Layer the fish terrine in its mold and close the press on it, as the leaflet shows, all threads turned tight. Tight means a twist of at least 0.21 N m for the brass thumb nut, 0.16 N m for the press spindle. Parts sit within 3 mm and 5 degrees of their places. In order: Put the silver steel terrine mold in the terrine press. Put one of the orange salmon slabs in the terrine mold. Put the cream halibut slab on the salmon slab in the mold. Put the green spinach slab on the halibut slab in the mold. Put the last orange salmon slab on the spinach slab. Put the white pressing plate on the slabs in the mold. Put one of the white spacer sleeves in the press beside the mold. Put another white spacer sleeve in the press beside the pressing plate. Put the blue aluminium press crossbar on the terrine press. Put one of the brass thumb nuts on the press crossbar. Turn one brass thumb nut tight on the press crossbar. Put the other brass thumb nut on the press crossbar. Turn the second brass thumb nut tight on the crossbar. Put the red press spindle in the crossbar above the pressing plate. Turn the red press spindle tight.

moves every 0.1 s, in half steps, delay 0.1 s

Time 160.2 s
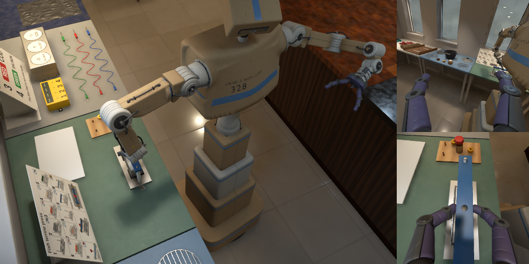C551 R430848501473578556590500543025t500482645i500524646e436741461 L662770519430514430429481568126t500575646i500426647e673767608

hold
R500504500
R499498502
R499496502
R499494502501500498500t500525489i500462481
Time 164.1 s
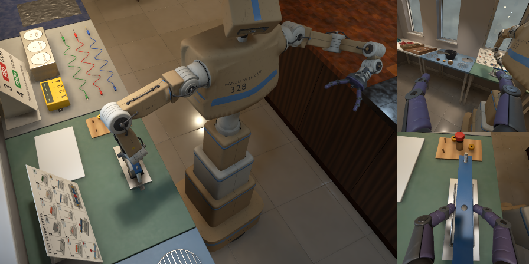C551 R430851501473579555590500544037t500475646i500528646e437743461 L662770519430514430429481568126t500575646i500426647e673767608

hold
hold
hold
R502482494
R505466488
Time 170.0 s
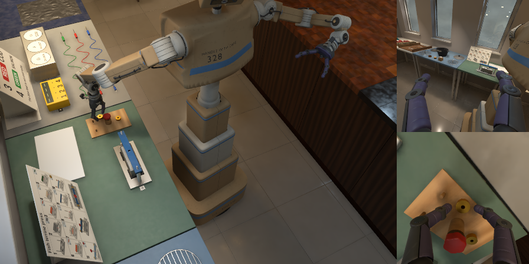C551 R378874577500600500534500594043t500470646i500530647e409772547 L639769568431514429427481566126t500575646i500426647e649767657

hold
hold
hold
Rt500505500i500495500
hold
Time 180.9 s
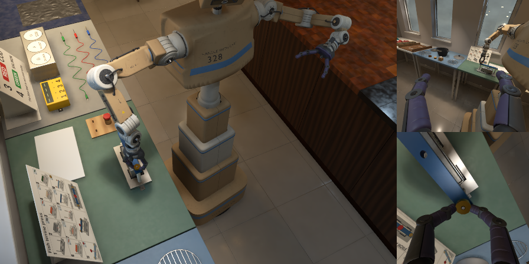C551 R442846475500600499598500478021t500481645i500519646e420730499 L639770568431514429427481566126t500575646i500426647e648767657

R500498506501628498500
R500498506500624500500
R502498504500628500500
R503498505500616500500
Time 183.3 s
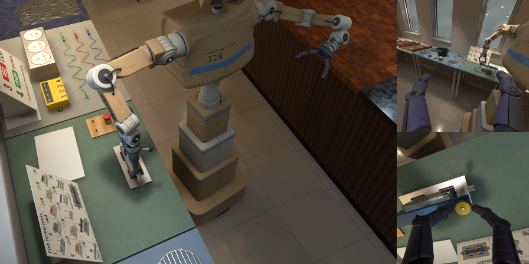C551 R443845476500600500523500403035t500474646i500526646e419731500 L639770568431514429427481566126t500575646i500426647e648766657

R497498503500376500500
R499496502500376500500
R499496502500374500500
R500498503500376500500e511490491
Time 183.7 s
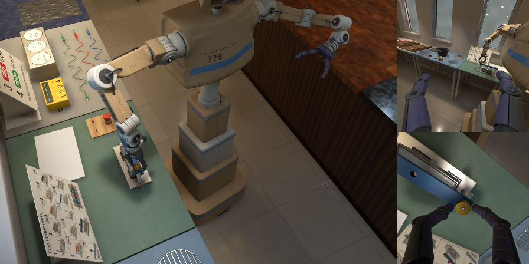C551 R443845476500600500590500456035t500474646i500526646e420730499 L639770568431514429427481566126t500575646i500426647e648766657

R500498503500376500500
R499498504500374500500
R499496502501374498500
R497496503501376498500
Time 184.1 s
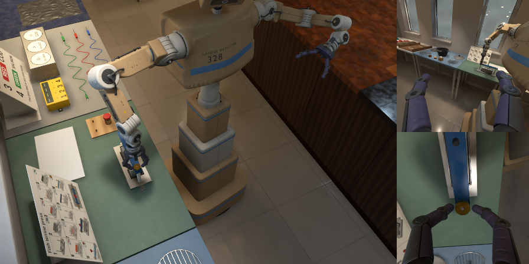C551 R443845476500600500591500542035t500474646i500526646e422728497 L639770568431514429427481566126t500575646i500426647e648767657

R497496503500376500500e521482484
R499498502498374499500
R499498502498374499500
R499498502498374499500
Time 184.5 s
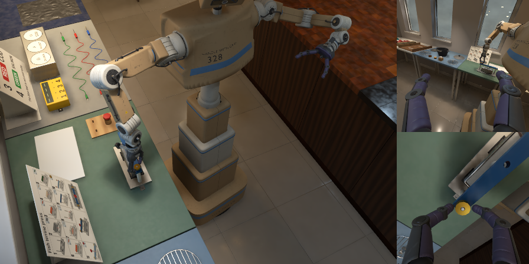C551 R443845476500600501526500596035t500474646i500526646e426725495 L639770568431514429427481566126t500575646i500426647e648767657

R497498503500372500500e527486481
R499496502500374500500
R499496502500374500500
R500498503498374499500e531486482
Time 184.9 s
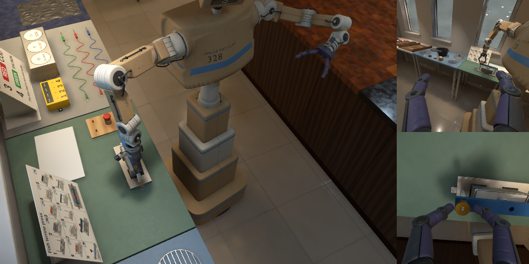C551 R443845476500600500441499581035t500474646i500526646e431722491 L639770568431514429427481566126t500575646i500426647e648767657

R500498503498374499500
R497496503500374500500
R499496502501376498500
R499498502501376498500e537494482
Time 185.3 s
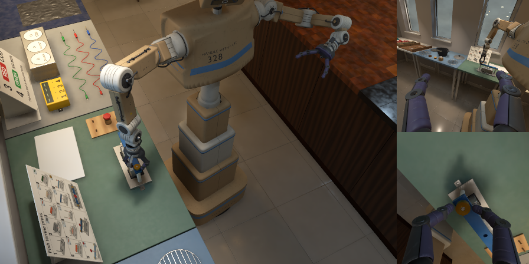C551 R443845476499600500400499506035t500474646i500526646e437720488 L639770568431514429427481566126t500575646i500426647e648767657

R499498502500374500500
R499498502498380499500
R499498502498422499500
R497498503500468500500
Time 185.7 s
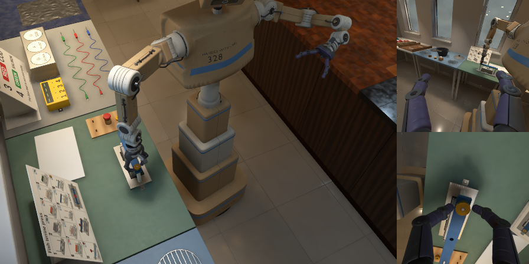C551 R443845476500600500423500436035t500474646i500526646e444719484 L639770568431514429427481566126t500575646i500426647e648767657

hold
hold
Rt500504500i500496500
hold
Rt500504500
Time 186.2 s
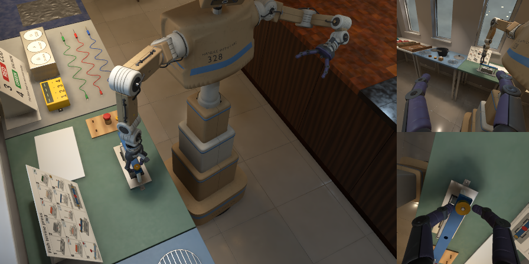C551 R443845476500600500433500425034t500475646i500525646e445719484 L639770568431514429427481566126t500575646i500426647e648767657

Rt500504500i500496500
Rt500504501i500496501
Rt500499500
Rt500504498i500494498
R499498502t500514494i500481492
Rt500522491i500470485
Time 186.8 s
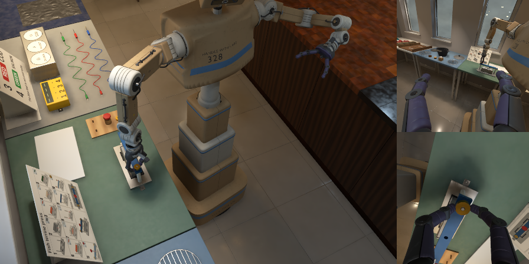C551 R443845476500600500433500426024t500479646i500520647e445719484 L639770568431514429427481566126t500575646i500426647e648767657

Rt500523490i500469484
Rt500523490i500468484
hold
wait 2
R499496502500508500500
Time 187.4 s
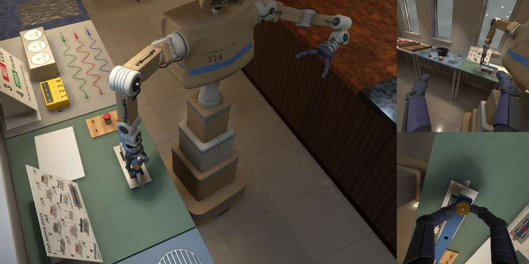C551 R443845476500600500433500426021t500481645i500519646e445719484 L639770568431514429427481566126t500575646i500426647e648767657

R499496502500548500500
R499496502500590500500e478500510
R499496502500614500500
R499496502500618500500
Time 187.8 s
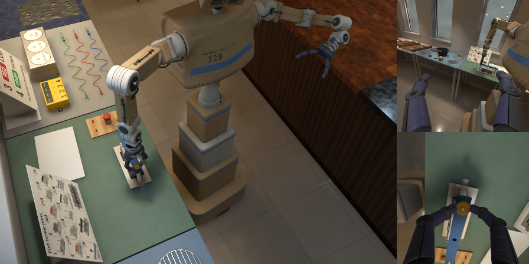C551 R443845476500600501413500450021t500481645i500519646e442719485 L639770568431514429427481566126t500575646i500426647e648767657

R499496502500620500500e473506513
R499496502500622500500
R499496502499618502500
R499496502499618502500
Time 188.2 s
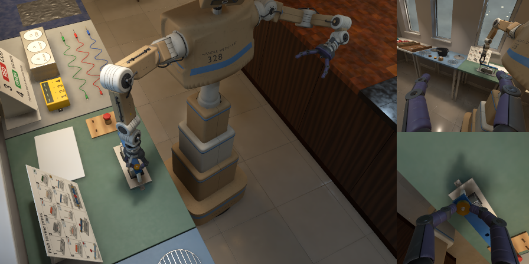C551 R443845476501600501405500531021t500481645i500519646e436720488 L639770568431514429427481566126t500575646i500426647e648767657

R499496502500618500500
R499496502500620500500
R499496502500620500500e477514515
R499496502502618501500
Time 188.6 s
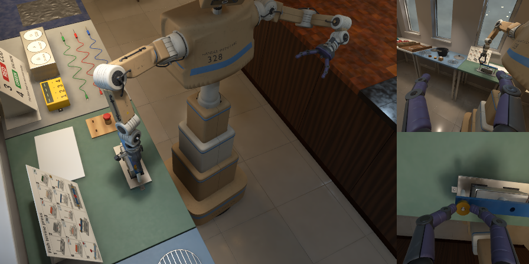C551 R443845476501600500460500592021t500481645i500519646e429723492 L639770568431514429427481566126t500575646i500426647e648767657

R499496502502620501500
R499496502500618500500e485512511
R500496503500620500500
R500496503500620500500
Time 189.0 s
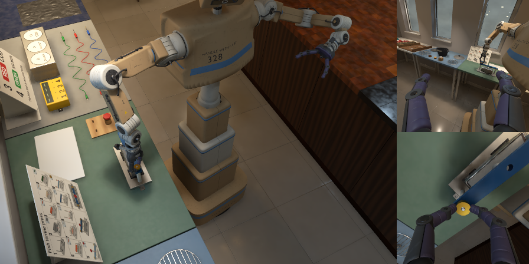C551 R443845476500600500540500591021t500481645i500519646e425726495 L639770568431514429427481566126t500575646i500426647e648767657

R500496503500618500500
R500496503500620500500
R500496503500618500500
R499496502500620500500
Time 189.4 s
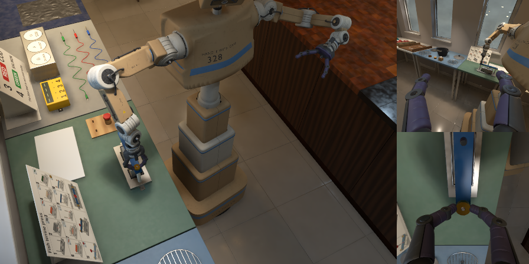C551 R443846476500600500595500531021t500481645i500519646e422728498 L639770568431514429427481566126t500575646i500426647e648767657

R499496502500618500500
R499496502500618500500
R500496503500620500500
R499496502500618500500
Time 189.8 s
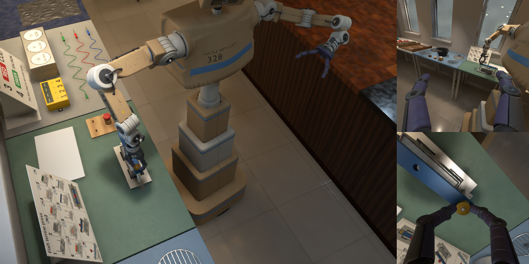C551 R443846476500600500586500449021t500481645i500519646e420730499 L639770568431514429427481566126t500575646i500426647e648767657

R500496500500616500500e501504498
R499496502500620500500
R499496502500620500500
R499496502500612500500
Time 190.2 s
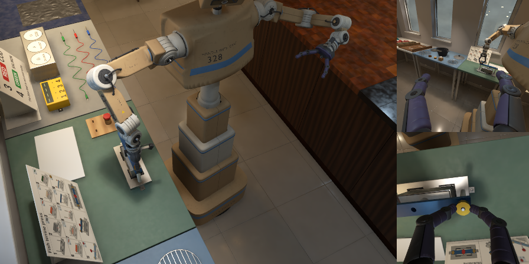C551 R443846476500600500530500404021t500481645i500519646e419731500 L639770568431514429427481566126t500575646i500426647e648767657

R499496502500572500500
R499496502500528500500
hold
hold
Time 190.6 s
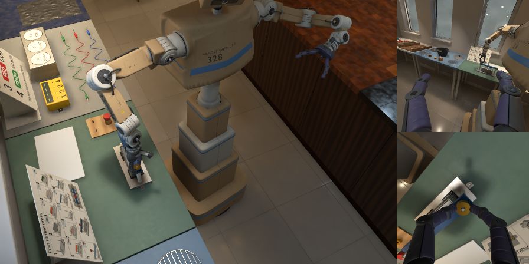C551 R443846476500600501467501406021t500481645i500519646e419732500 L639770568431514429427481566126t500575646i500426647e648767657

Rt500517493i500475489
Rt500506498i500491497
Rt500499500i500501500
Rt500497500i500503500
Rt500496500i500505500
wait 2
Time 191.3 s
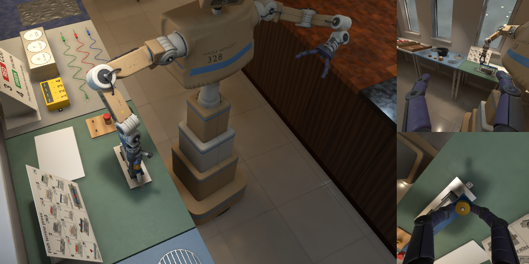C551 R443845476500600500467500406029t500477646i500522646e419732500 L639770568431514429427481566126t500575646i500426647e648767657

Rt500498500
Ri500501500
hold
R500498503500492500500t500499500
R499498502498452499500
R499498502498406499500
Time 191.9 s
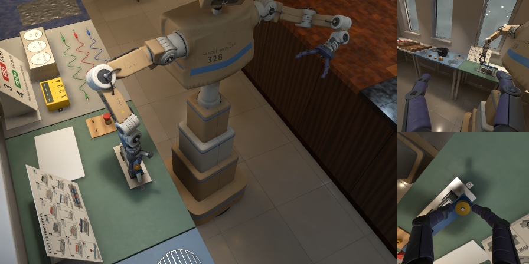C551 R443845476500600501467500406035t500474646i500525646e419732500 L639770568431514429427481566126t500575646i500426647e648767657

R499496502500382500500
R500496503500376500500
R497498503500372500500
R499498502500374500500
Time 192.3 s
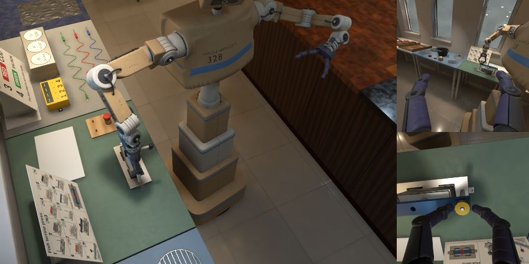C551 R443845476500600500542500409035t500473646i500525646e419731500 L639770568431514429427481566126t500575646i500426647e648767657

R499496502500376500500e511492491
R497496503500376500500
R499498504500374500500
R500498503498374499500
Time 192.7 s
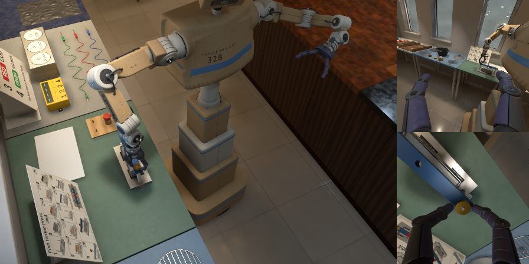C551 R443845476500600501597500475035t500473646i500525646e421730498 L639770568431514429427481566126t500575646i500426647e648767657

R499498502498376499500
R499496502500376500500
R499496502500376500500e519484484
R499498502500374500500
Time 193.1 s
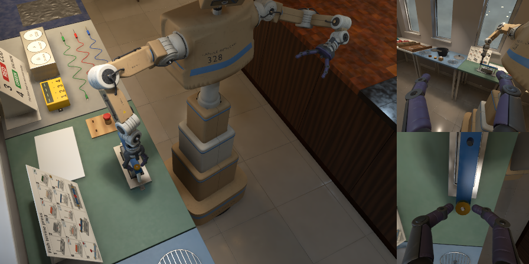C551 R443845476500600500581500559035t500473646i500525646e422728497 L639770568431514429427481566126t500575646i500426647e648767657

R497498503500374500500
R499498504500374500500
R499496502498374499500
R499496502498376499500e526486482
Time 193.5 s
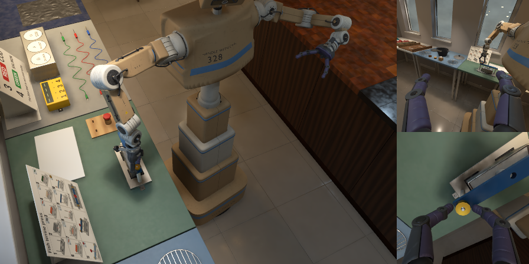C551 R443846476500600501516500599035t500473646i500525646e427725494 L639770568431514429427481566126t500575646i500426647e648767657

R499496502500376500500
R499498502500374500500e535486477
R499498502498376499500
R497498503498374499500
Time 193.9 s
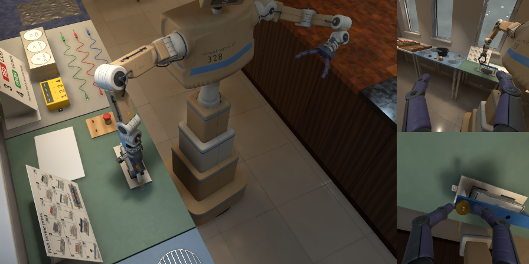C551 R443845476500600500426500568035t500473646i500525646e432722490 L639770568431514429427481566126t500575646i500426647e648767657

R499496504500374500500
R500496503500372500500e538492480
R499496502501374498500
R499498502501384498500
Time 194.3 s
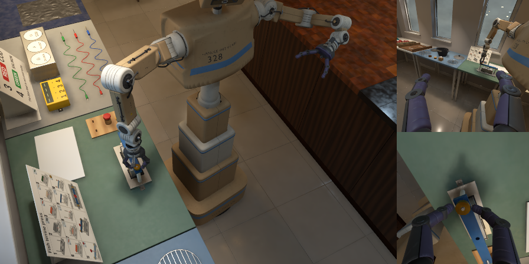C551 R443845476500600500401500485035t500473646i500525646e439720486 L639770568431514429427481566126t500575646i500426647e648767657

R499498502498426499500
R499498502498470499500
hold
hold
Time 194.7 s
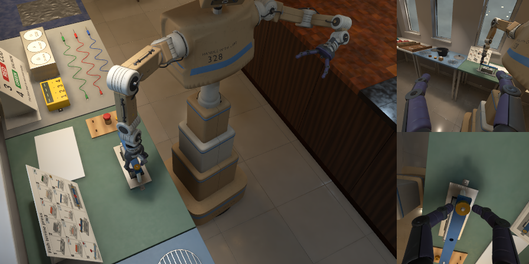C551 R443845476500600500424500435035t500473646i500525646e443719485 L639770568431514429427481566126t500575646i500426647e648767657

Rt500504500i500496500
hold
Rt500504500i500496500
Rt500504500i500496500
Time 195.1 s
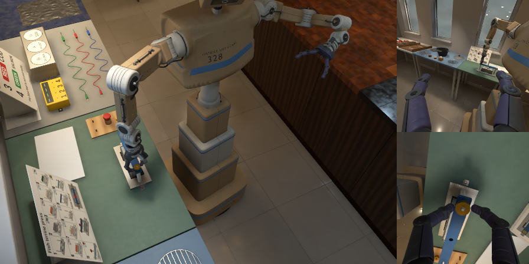C551 R443845476500600500424501435030t500476646i500523646e443719485 L639770568431514429427481566126t500575646i500426647e648767657

Rt500504500i500496500
Rt500501500i500499500
Rt500508497i500487496
Rt500517493i500475489
Rt500523489i500467483
Rt500522490
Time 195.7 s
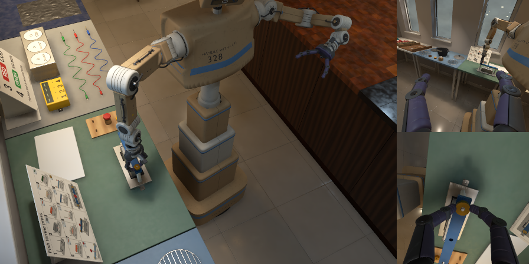C551 R443846476500600500424501435022t500480645i500519646e443719485 L639770568431514429427481566126t500575646i500426647e648767657

Rt500523490i500468484
hold
R499496502500508500500
R499496502500548500500
R499496502500594500500e481502510
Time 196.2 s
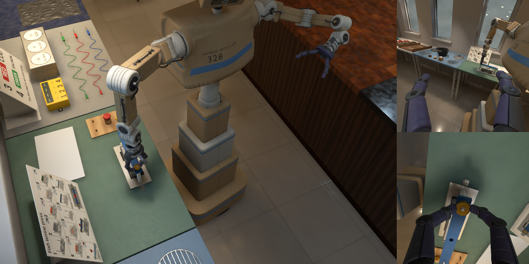C551 R443846476500600500423501437021t500481645i500519646e443719485 L639770568431514429427481566126t500575646i500426647e648767657

R497496503500620500500
R497496503500626500500
R499496502502626501500
R499496502502626501500
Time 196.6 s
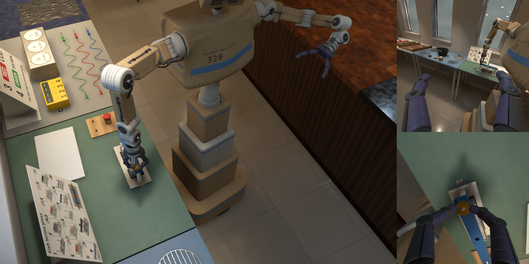C551 R443846476501600500400501495021t500481645i500519646e437720488 L639770568431514429427481566126t500575646i500426647e648767657

R499496502499624502500e474510515
R499496502499626502500
R499496502500626500500
R499496502500624500500
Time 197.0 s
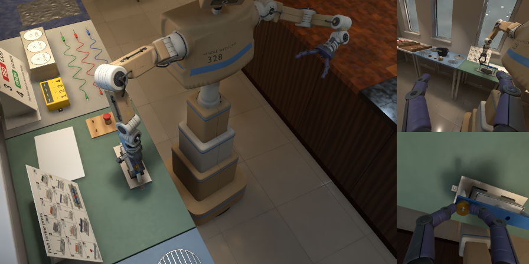C551 R443846476500600500442500582021t500481645i500519646e430723491 L639770568431514429427481566126t500575646i500426647e648767657

R500496503500628500500e477516515
R500496503500626500500
R500496503500628500500
R500496503500624500500e484516513
